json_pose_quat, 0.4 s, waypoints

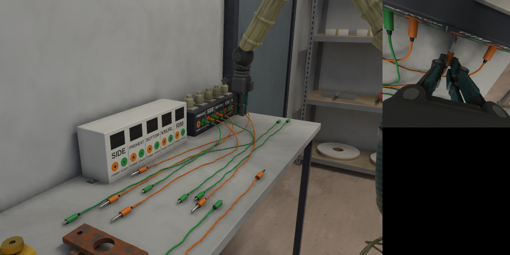R 600 -555 55, 2 -2 -100, -28 -96 1, 12. Camera 423 799 433, 26 -91 -32, -96 -28 -1
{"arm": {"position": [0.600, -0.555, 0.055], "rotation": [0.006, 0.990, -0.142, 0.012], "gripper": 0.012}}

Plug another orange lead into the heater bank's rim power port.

{"arm": {"position": [0.610, -0.558, 0.055], "gripper": 0.000}}
